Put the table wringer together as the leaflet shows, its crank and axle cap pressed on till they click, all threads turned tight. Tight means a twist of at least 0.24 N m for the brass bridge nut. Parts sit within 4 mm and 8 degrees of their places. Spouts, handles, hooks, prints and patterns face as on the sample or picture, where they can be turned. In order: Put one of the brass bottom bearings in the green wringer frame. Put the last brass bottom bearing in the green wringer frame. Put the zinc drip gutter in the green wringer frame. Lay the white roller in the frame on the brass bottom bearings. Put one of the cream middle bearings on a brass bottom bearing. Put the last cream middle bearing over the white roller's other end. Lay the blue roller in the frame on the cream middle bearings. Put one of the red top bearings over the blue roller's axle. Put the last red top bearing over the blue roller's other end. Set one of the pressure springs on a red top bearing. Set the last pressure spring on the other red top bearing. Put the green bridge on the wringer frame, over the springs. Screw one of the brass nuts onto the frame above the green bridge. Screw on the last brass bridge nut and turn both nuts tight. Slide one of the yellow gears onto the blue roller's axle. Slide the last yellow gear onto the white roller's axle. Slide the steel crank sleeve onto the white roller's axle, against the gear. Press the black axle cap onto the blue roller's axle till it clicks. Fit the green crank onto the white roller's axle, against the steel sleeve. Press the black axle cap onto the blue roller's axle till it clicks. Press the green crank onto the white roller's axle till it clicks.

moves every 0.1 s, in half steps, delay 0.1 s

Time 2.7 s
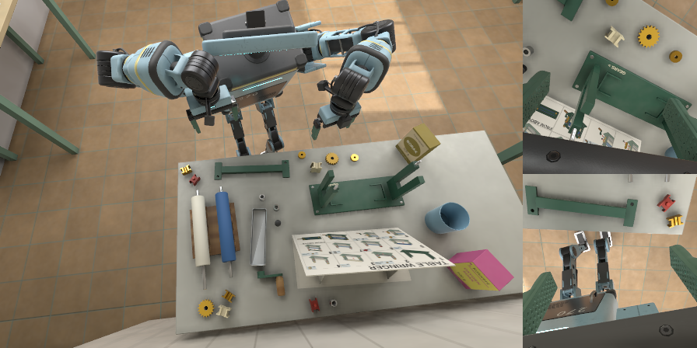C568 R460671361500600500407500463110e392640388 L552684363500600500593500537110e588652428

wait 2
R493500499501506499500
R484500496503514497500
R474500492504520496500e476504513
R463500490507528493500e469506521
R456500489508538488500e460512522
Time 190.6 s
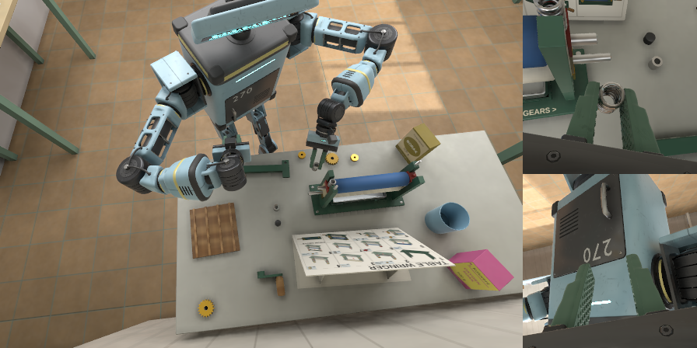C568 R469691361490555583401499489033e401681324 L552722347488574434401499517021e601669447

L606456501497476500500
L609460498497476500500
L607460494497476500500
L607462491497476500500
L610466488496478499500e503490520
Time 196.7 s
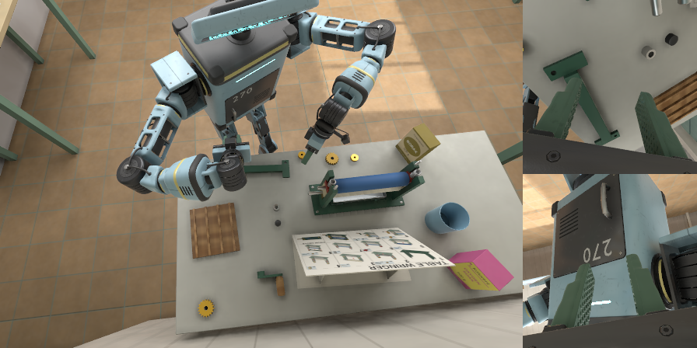C568 R469691361490555583401499489033e401681324 L532724357471592473460463416053e591660434

L401552517523478516500
L404558517523478516500
L410562517523478513500
L411564515523480513500
L411566515523480513500
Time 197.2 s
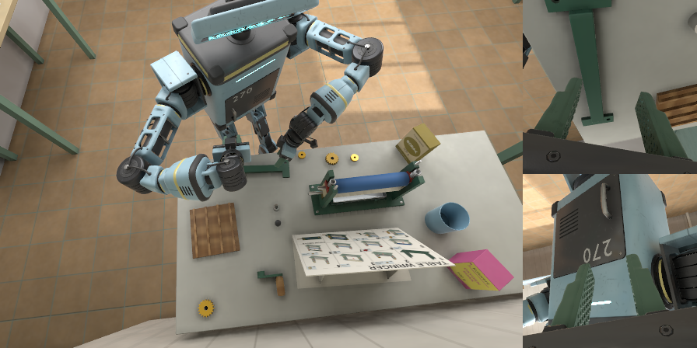C568 R469691361490555583401499489033e401681324 L506740361463592487483479404053e581667419

L417568515524478512500
L421568514524480509500
L432560510520482508500
L452550507516486507500
L475534504510492504500
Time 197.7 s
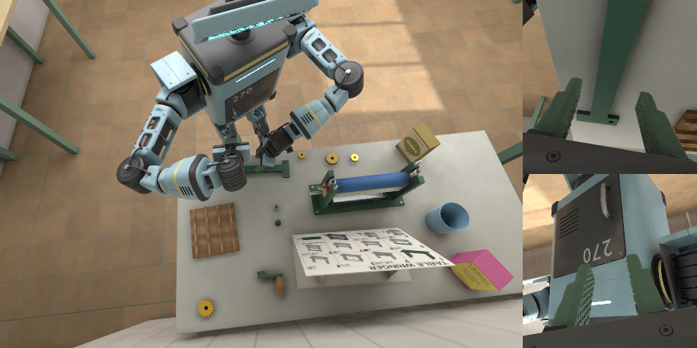C568 R469691361490555583401499489033e401681324 L487757365456590498501498400053e568679408

L490514502
hold
hold
hold
L491520495
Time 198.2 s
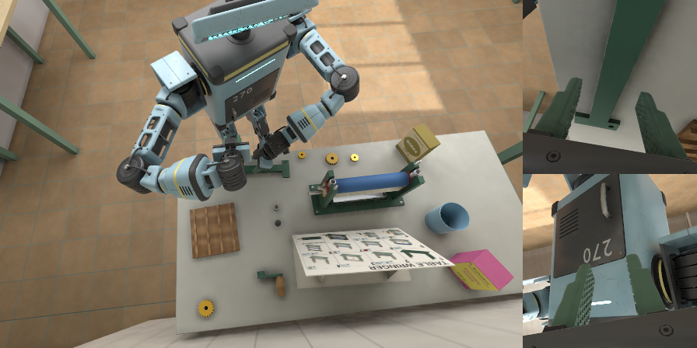C568 R469691361490555583401499489033e401681324 L485759365456590499502500400053e567681408

L483540492
L477546495499500501500
L480540498
L484530499
L492518500
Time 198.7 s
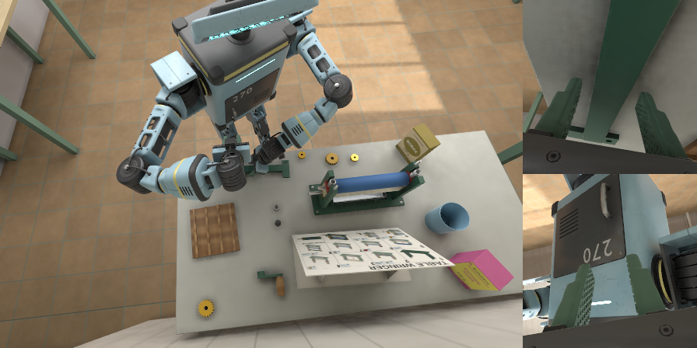C568 R469691361490555583401499489033e401681324 L481769364455589498502499400053e562688405

L496508502
hold
hold
L500500500500498500460
L500500500500498500460
L500500500500500500460
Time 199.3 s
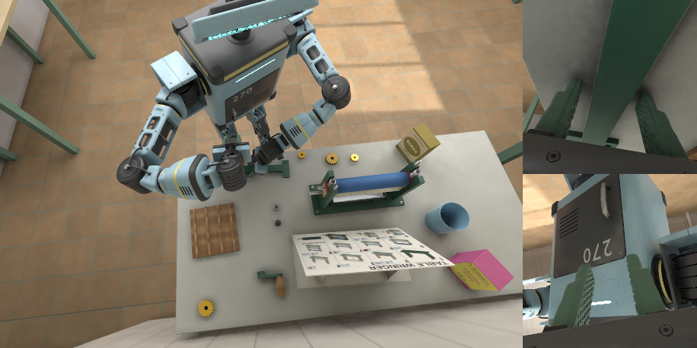C568 R469691361490555583401499489033e401681324 L480770364455589498503499400039e562688405

L500500500500502500461
hold
L500500497500500500500
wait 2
L501484499
L501468499
L499448499
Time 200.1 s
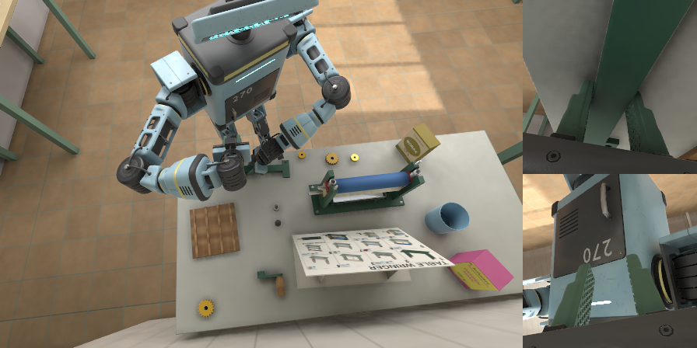C568 R469691361490555583401499489033e401681324 L480769364456590498503499400032e562686405

L500436500
L500444500
L501464501
L500484500
hold
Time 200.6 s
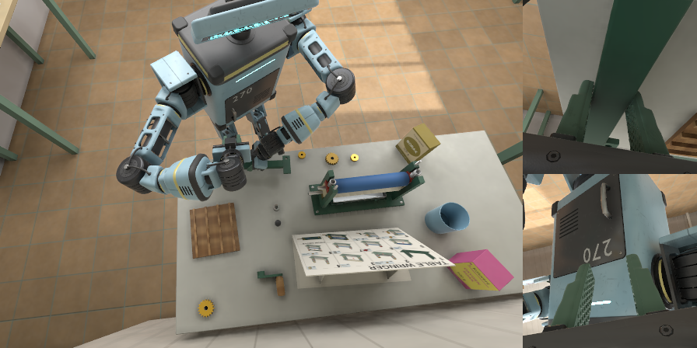C568 R469691361490555583401499489033e401681324 L480758364455589498503499400032e564680406

L500494500
hold
B501501500
B510502500
B524504501
B539507501
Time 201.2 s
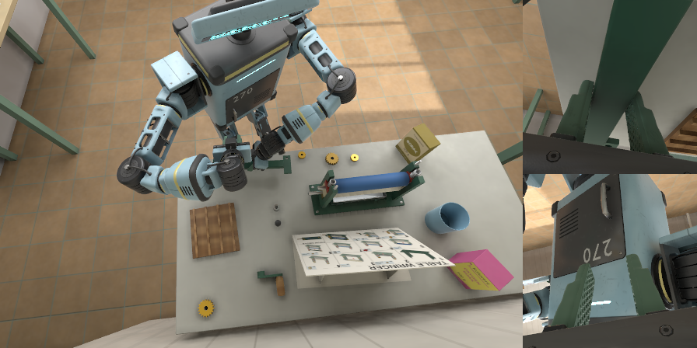C568 R472690360490555583401500489033e404681321 L482757362456590498503499400032e567680402

B548508502
B551509502
B545508501
B532506500
B514502500
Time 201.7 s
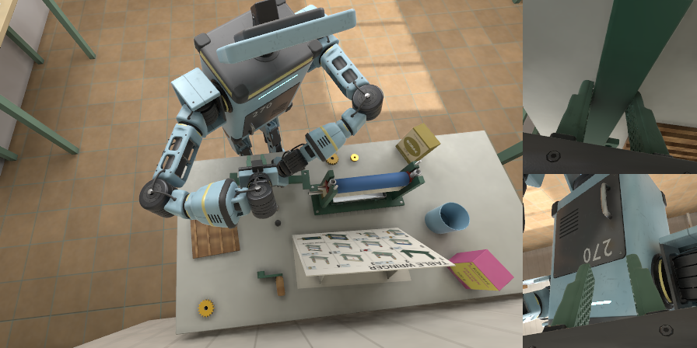C568 R492691341489554583401499488033e423681304 L502758343455589498503500400032e585680386

hold
hold
hold
hold
hold
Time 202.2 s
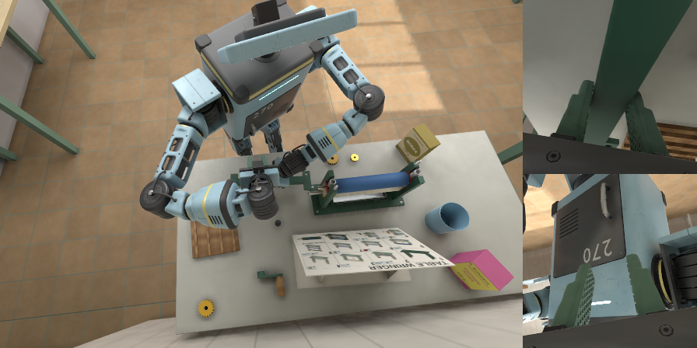C568 R491691342490555583401499488033e423681304 L501757344455589498503499400032e585680386

hold
hold
hold
hold
L509478517
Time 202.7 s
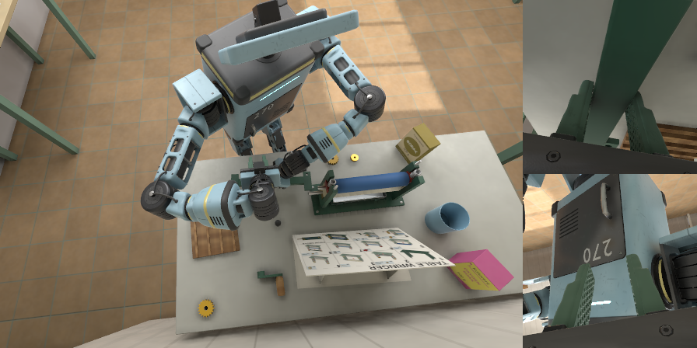C568 R491691341490555583401499488033e423681304 L501757344455589498503499400032e585680386

L514456535
L517438549500498500500
L521432553
L546428535500498500500
L573426513
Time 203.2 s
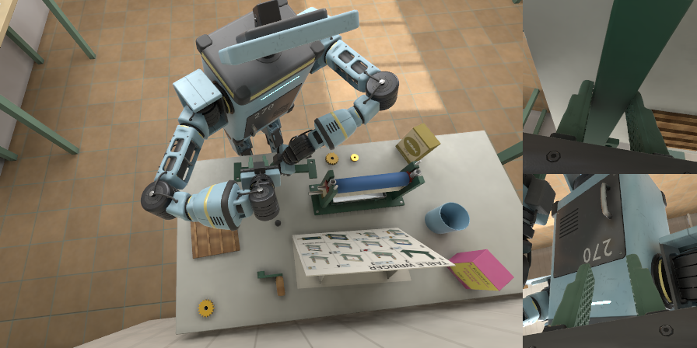C568 R491691342490555583401499488033e423681304 L508743355456590497505499400032e595667394

L588428500500498500500
L590430495
L590432492500498500500
L590434489500496500500
L592436487
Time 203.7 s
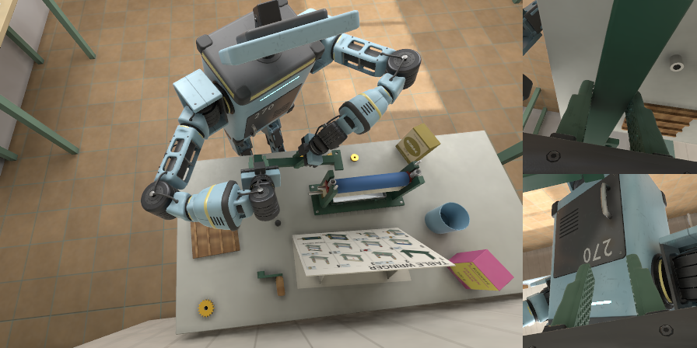C568 R491691341490555583401499488033e423681304 L532725354455589497506499400032e610662410

L593436486
L596438483500496500500
L596442480
L595444475
L598446472501498499500
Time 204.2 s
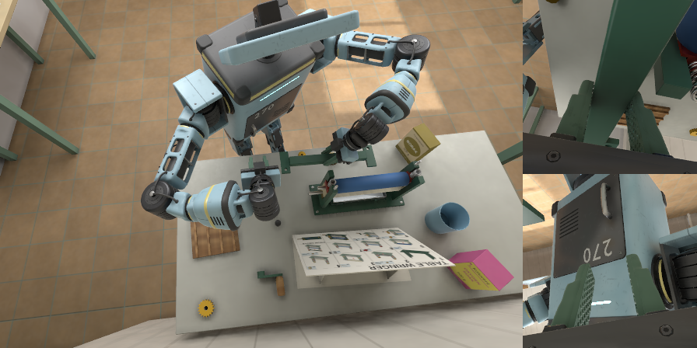C568 R491691341490555583401499488033e423681304 L557710349455589496508500400032e616660420

L597452467501496499500
L598454463
L599460462499496499500
L599466459
L591476459
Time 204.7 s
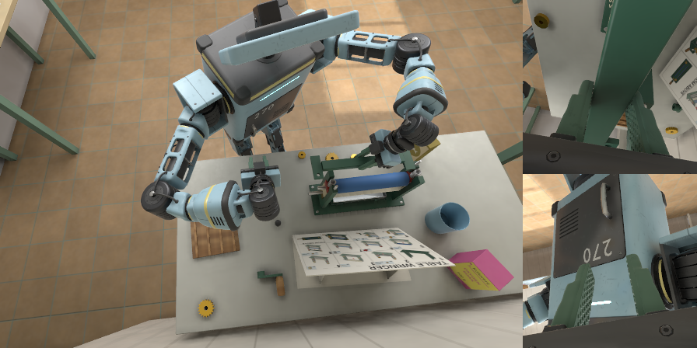C568 R491691341490555583401499488033e423681304 L583699339456590496510500401032e615659418

L578488464500498500500
L547506479
L520520491
L504522498500498500500
L501514501
